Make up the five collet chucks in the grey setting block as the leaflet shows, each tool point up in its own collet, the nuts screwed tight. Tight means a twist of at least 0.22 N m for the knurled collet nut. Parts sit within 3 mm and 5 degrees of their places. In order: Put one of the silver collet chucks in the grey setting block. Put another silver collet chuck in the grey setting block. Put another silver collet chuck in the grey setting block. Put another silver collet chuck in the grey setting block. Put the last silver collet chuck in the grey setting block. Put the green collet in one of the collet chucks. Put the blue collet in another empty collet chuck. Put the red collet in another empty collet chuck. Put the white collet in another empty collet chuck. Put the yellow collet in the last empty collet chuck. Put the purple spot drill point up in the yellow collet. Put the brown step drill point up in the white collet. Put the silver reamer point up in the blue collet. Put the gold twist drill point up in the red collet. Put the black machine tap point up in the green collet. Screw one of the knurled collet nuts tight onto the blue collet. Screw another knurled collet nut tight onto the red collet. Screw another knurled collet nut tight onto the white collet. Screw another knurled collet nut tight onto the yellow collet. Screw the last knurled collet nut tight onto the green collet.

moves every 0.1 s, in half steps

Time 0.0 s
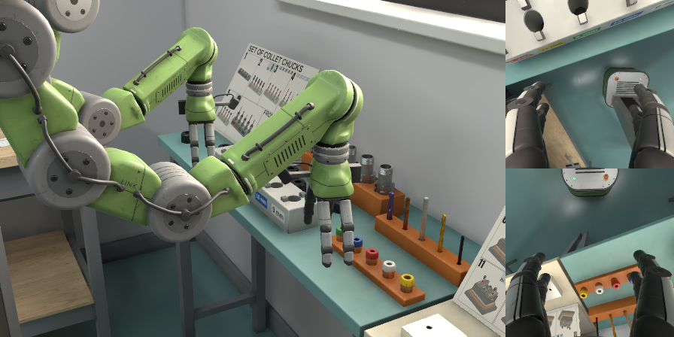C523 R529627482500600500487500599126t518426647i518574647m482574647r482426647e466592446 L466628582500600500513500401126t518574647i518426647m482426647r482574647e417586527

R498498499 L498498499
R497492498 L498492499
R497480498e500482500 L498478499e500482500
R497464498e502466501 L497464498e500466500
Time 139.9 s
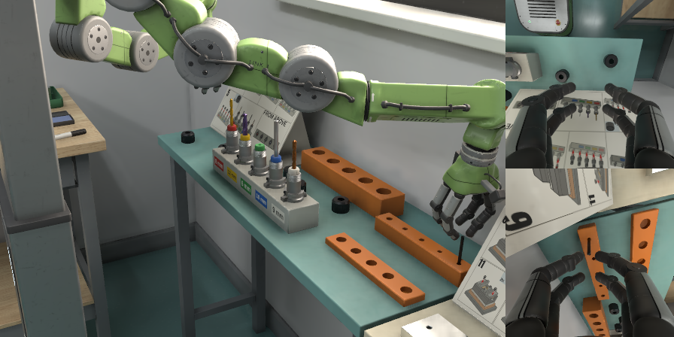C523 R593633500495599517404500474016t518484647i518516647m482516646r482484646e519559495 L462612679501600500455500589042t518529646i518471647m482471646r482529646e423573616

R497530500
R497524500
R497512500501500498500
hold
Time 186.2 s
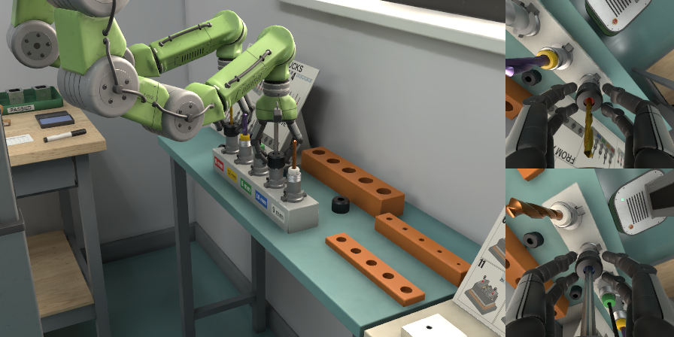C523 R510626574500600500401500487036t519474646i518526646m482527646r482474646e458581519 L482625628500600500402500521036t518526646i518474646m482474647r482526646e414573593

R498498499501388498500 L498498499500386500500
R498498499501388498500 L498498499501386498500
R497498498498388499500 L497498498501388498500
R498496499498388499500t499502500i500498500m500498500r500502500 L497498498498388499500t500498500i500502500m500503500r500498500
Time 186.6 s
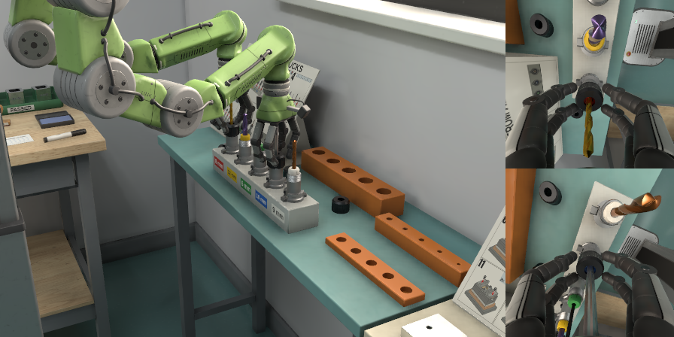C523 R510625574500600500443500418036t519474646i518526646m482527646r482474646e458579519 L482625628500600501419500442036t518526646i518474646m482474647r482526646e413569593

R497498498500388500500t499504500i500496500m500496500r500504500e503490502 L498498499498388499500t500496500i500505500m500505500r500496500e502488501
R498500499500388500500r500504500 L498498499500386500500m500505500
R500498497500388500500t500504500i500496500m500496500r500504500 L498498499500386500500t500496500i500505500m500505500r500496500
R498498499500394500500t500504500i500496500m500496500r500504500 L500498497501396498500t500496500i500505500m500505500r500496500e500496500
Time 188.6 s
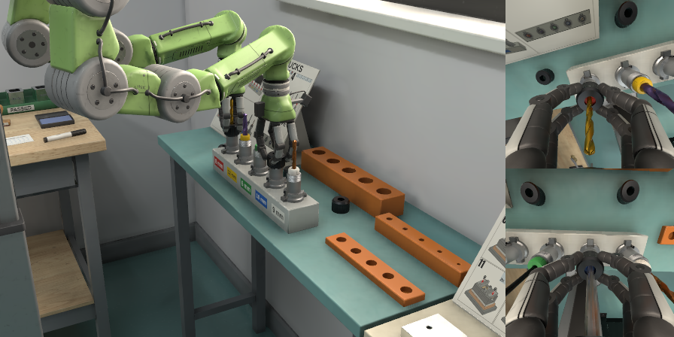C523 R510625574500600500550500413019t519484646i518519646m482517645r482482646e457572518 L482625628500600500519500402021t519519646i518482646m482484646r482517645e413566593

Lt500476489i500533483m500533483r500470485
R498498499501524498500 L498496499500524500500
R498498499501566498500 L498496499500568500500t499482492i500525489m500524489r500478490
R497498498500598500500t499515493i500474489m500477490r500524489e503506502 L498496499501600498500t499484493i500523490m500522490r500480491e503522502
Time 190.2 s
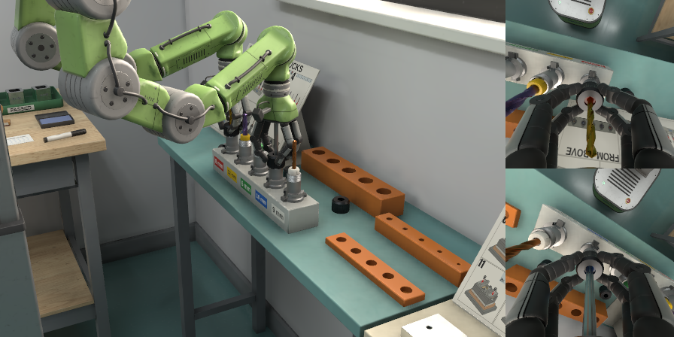C523 R510626573500600500420500560018t519484645i518519646m482516645r482483646e458582519 L482626628500600500446500584020t519518646i518482646m482484646r482516645e414577593

R496500499500610500500 L497498498502608501500
R496500499500610500500 L496498499500610500500
R496500499500610500500 L496498499500610500500
R496500499500608500500 L496498499502610501500
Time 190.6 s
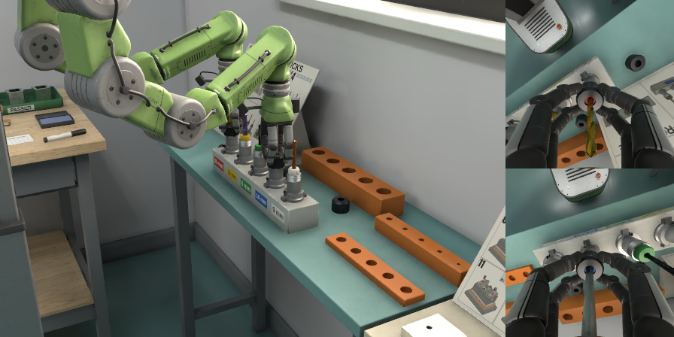C523 R510626573500600500488500599019t519484645i518519646m482516645r482484645e459585520 L482626628500600500524500597020t519518645i518482646m482484646r482516645e415580594

R496500499500610500500i501468483m501471485r501531483 L497498500502610501500
R496500499502588501500t499522489i501468484m501471485r501530484 L497498500500586500500
R497500500500546500500i501470485m501469484r501530484 L496498502500544500500i501534482m501528485r501472485
Ri501471485m501468484r501529485 Li501535482m501526486r501472486
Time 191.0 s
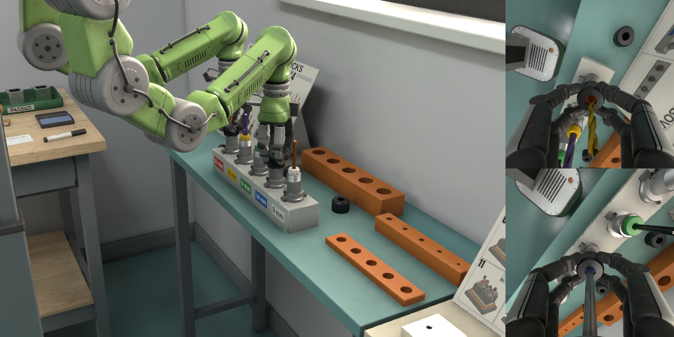C523 R510626573500600500534500594018t518483646i518517645m482518645r482484645e459587520 L482626628500600500566500575020t522517645i518482646m482488645r482515645e415582594

hold
Li501535481m501525486r501473486
L498496503502522501500i501535481m501525486r501473486
L498498503502554501500i501535481m502525486r502473486
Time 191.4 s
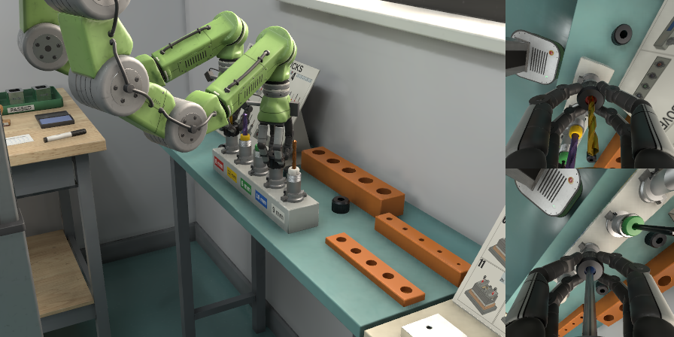C523 R510626573500600500534500594018t518483646i518517645m482518645r482484645e459587520 L482626628500600500573500568020t522517645i518481646m482489645r482514645e416582594

L496498505501576498500i502535481m502525486r502473486
L496496505501586498500t495478489i502535482m502524487r502473486
L498496506502570501500i502535482m502523487r502474486
L498496506502538501500i502535482m502521488r502474487
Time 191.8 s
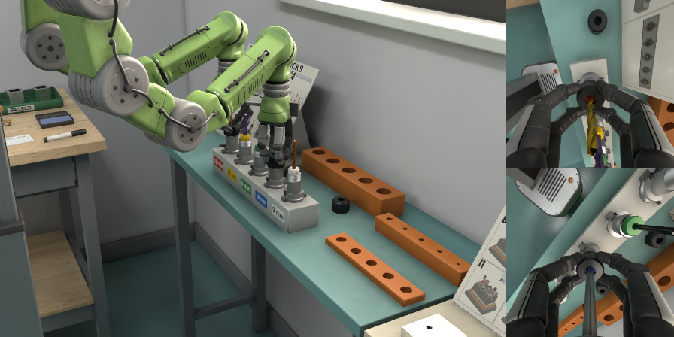C523 R510626573500600500534500594018t518483646i518517645m482518645r482484645e459587520 L482626627500600499596500527019t525514644i518480646m482492644r482513644e416584594

Li502536481m503521488r503474486
Lt493482491i500536482m500524484r500474485
hold
Rt500512495i501485494m501483493r501516493 Lt495483492i500532485m500520487r500477488
Rt500499500i500499500m500499500r500501500 Lt493496498i500517494m500505496r500491496
Ri500501500m500501500r500499500 L499496507503508500500t493509501i500498499m500486501r500509501
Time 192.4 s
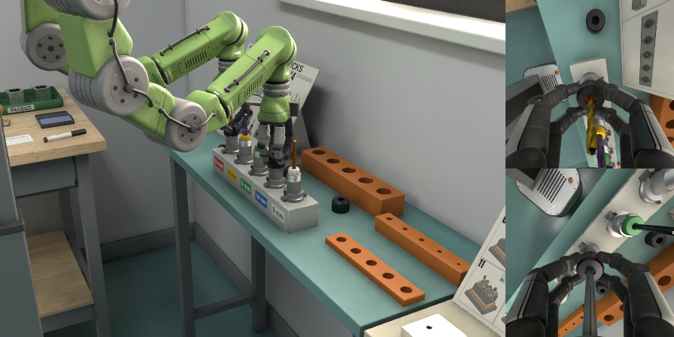C523 R510626573500600500534500594020t518482646i518517645m482520646r482484645e459587520 L482626627500600499597500526019t525514645i518479646m482492644r482513644e416584594

Rt500499500i500501500m500501500r500498500 Lt493515502i500492500m500479502r500516502
Rt500499500i500501500m500501500r500498500 L498496506t494516502i500491501m500477503r500517503
Rt500498500i500502500m500502500r500498500 Lt497510501i500492501m500481502r500512502
Rt500492500i500509500m500508500r500491500 Lt499502500i500497500m500493500r500504500
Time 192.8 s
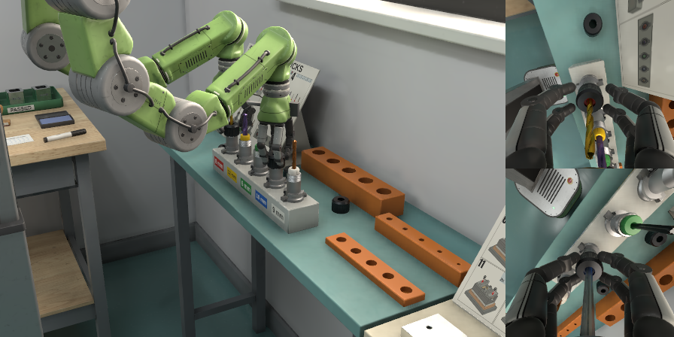C523 R510626574500600499536501593026t518478646i518520646m482522646r482479646e459587520 L482626629500600500597500523045t518531647i518471647m482468647r482530647e416584594

Rt500491500i500510500m500507500r500489500 Lt500499500m500501500r500499500
Ri500507501r500490501 Lt501498500i500501500
Rt500498501m500502501r500496501 Lr500499500
R498488499r500500501 L498494499m500502500
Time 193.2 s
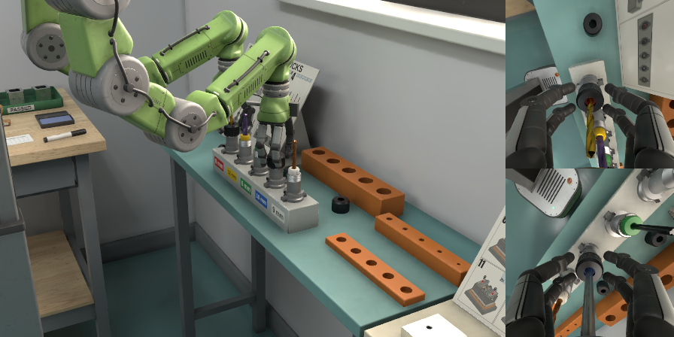C523 R510626574500600499537500593042t518470647i518529646m482529646r482469647e459587520 L482626628500600500597500523042t519529647i518471646m482470647r482529647e416584594

R498472499 L498484499
R498446499 L498464499
R498414499 L498440496
R498392499 L498422496
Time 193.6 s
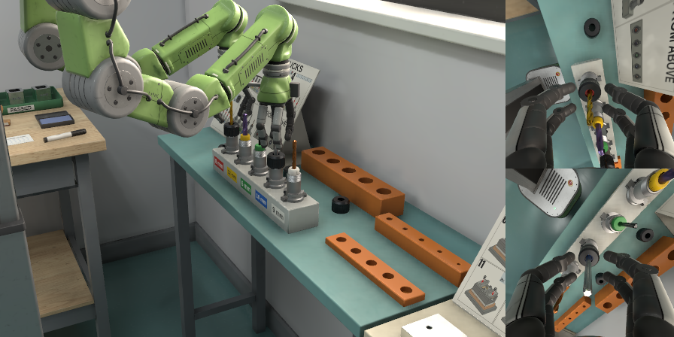C523 R510612574500600500537500593042t518471647i518529647m482529647r482471647e460580521 L482616628500600501597500523042t519529647i518471647m482471647r482529647e417580595

R498388496500498500500 L497408498
R505406497500488500500 L497410500500498500500
R518438496500474500500 L497426508500492500500
R535474495500452500500 L496454518499478502500
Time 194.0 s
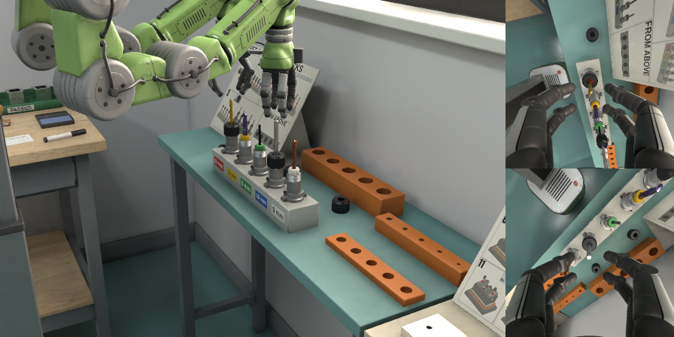C523 R512596573500600500523500597042t518471647i518529647m482529647r482471647e461562522 L482599630501600501596499527042t519529647i518471647m482471647r482529647e418567595

R552500493500430500500 L492482532499462502500
R562514493500416500500 L491500547500448500500
R565518492500410500500 L488510557500436500500
R564518490501408498500 L484514562500430500500
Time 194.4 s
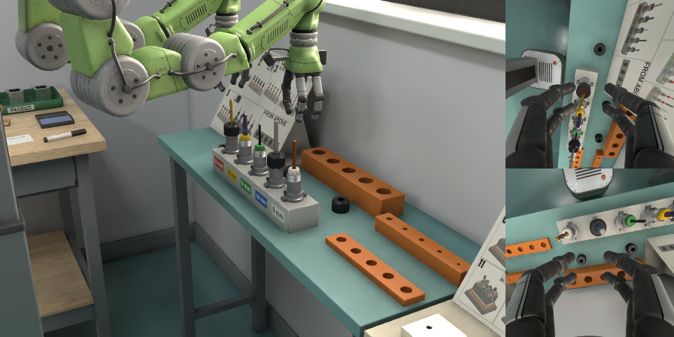C523 R526599572499600499462500593042t518471647i518529647m482529647r482471647e469558524 L480600640499600500577501563042t519529647i518471647m482471647r482529647e419563599

R563518488501408498500 L482516562501428498500
R563518488501408498500 L483514560501428498500
R563518491501408498500 L484516559501428498500
R560522492502408497500 L486522553501428498500
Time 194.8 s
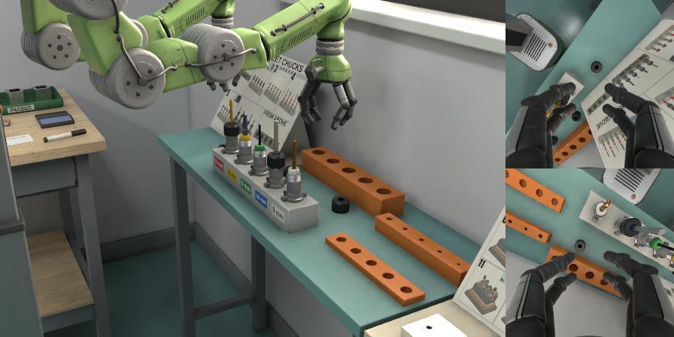C523 R538603570499600499417500555042t518471647i518529647m482529647r482471647e477555525 L477603652500600500540500592042t519529647i518471647m482471647r482529647e419562605

R552528493502408497500 L488532541502428501500
R539538493501408498500e523488503 L492544527502428501500
R522550495501408498500 L494552513501428498500
R508560496502408497500 L495560503501428498500
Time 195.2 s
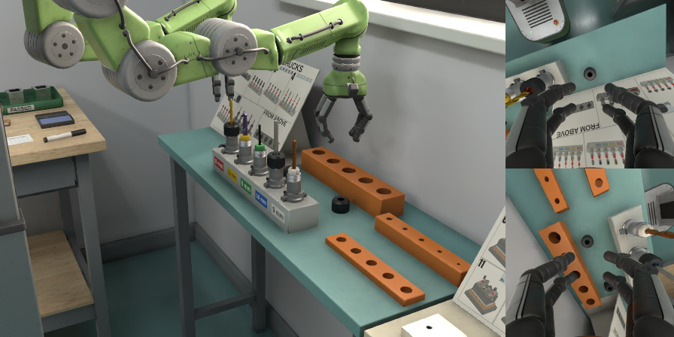C523 R547613569499600500402499482042t518471647i518529647m482529647r482471647e483552526 L475614659500600499480501598042t519529647i518471647m482471647r482529647e419564608

R501564496502408497500 L496564499503428500500
R498568496501408498500e502536501 L498566499501426498500e498504496
R498568499501408498500e503536502 L500566497501428498500e498502499
R498570499501408498500e503524502 L500566497501428498500
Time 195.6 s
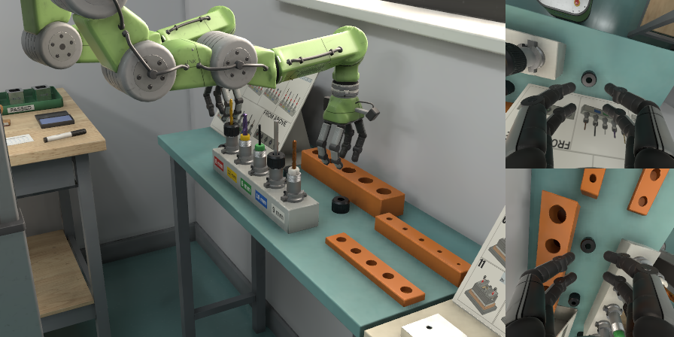C523 R547625569499600500429499429042t518471647i518529647m482529647r482471647e483558526 L475627659500600500437500578042t519529647i518471647m482471647r482529647e418566607

R498568499501408498500e503526502 L500566497501428498500e501510498
R498566499501412498500e502518501 L498562499500432500500e503514502
R498564499501414498500 L497556498500438500500
R498550499501430498500 L497542498501452498500
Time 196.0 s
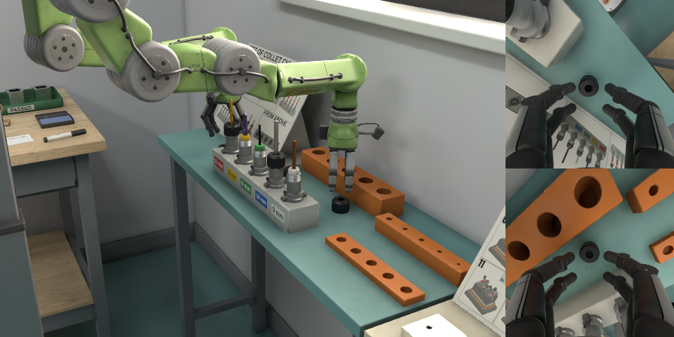C523 R547642569499600500494500400042t518471647i518529647m482529647r482471647e484562527 L475642659500600500406500534042t519529647i518471647m482471647r482529647e418570608

R497534498501452498500 L498526499501468498500
R498518496501472498500 L497514498501484498500
L498504496501494498500
hold
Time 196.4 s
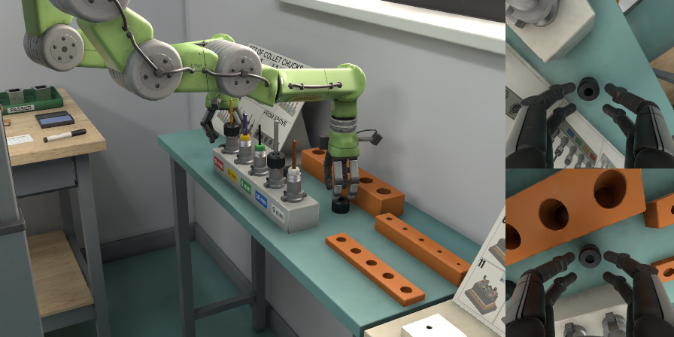C523 R547645569500600500512500401042t518471647i518529647m482529647r482471647e485562527 L475645659500600500403500523042t519529647i518471647m482471647r482529647e418571608

R497498498
hold
R498504499e506488505 L500504500e508488506
R501514498 L501514498
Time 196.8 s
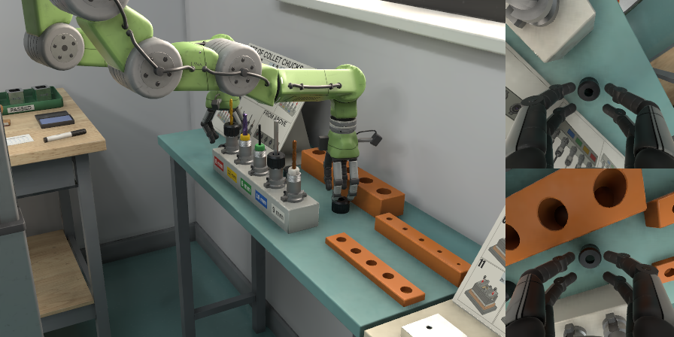C523 R547646569500600500512500401042t518471647i518529647m482529647r482471647e485562527 L475645659500600500403500523042t519529647i518471647m482471647r482529647e418570608

R502524497 L501524498500500500500
R501534496 L501534496
R501530498t501506500i500495500m500494500r500506500 L501532498t500495500i500505500m500505500r500495500
R500526497 L500528497
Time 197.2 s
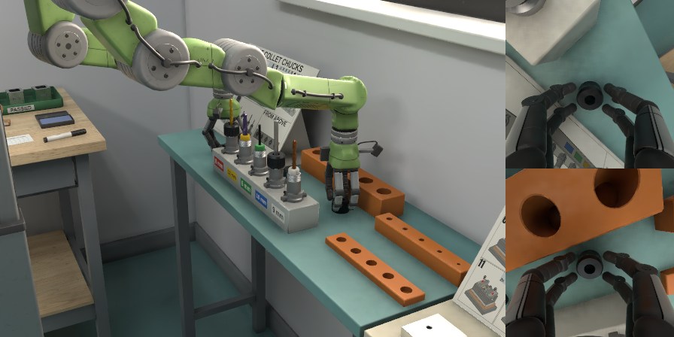C523 R548653569500600500511500401036t518474647i518526647m482526647r482473647e488562529 L476653659500600500403500523037t519527647i518473647m482473647r482527647e420571609

R497516498t500506500i500495500m500494500r500506500 L498518499t500495500i500505500m500505500r500495500
R497506498t500506500i500495500m500494500r500506500 Lt500495500i500505500m500505500r500495500
Rt500506500i500495500m500494500r500506500 Lt500495500i500505500m500505500r500495500
Rt500506500i500495500m500494500r500506500 Lt500495500i500505500m500505500r500495500
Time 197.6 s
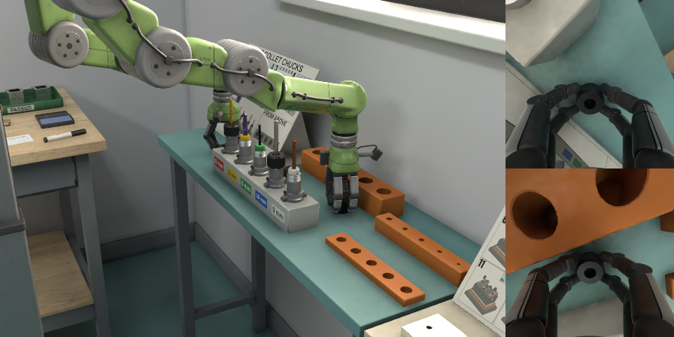C523 R548655569500600500511500401026t519480647i518522647m482521647r482479647e488563529 L476655659500600500403500523027t519521647i518478647m482478647r482522647e420572609

Rt500501499i500495500m500499499r500506499 Lt500499500i500505500m500505500r500495500
Ri500500499m500500499r500506500 L500498497i500500499m500505500r500495500
Rt500512495i500487495m500485494r500513495 Lt500498499i500502499m500502499r500498499
Rt500522492i500474489m500471488r500525489 Lt500488496i500515495m500513495r500486495
